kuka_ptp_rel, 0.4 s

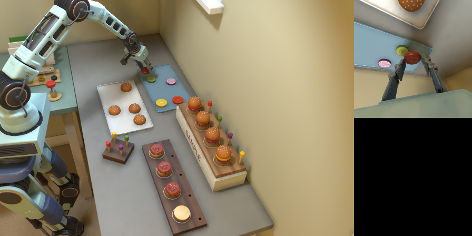R joints -39 51 5 86 1 15 -9, 528 488 77, 31 37 -88, -77 63 0, 52. Torso joints 427. Base. Camera 426 -918 1044, 15 71 -69, 99 -16 4

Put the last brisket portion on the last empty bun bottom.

PTP_REL {A1 14.18, A2 -6.33, A3 7.38, A4 13.15, A5 -1.44, A6 -5.22, A7 -8.04}
GRIP(50.0)
